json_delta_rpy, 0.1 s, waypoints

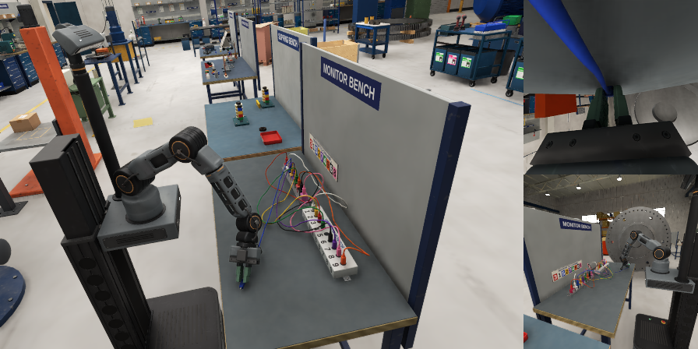R 399 -355 24, -28 -64 -72, 91 -41 1, 13. Base. Camera 387 -1137 853, 12 86 -49, 98 -18 -8

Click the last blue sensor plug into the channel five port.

{"arm": {"position": {"x": 19.9, "y": 12.7, "z": 39.9}, "rotation": {"roll": 3.8, "pitch": -8.7, "yaw": -7.2}, "grip": 0.00}, "base": {"forward": -0.5, "left": 0.0, "turn_left": 0.0}}
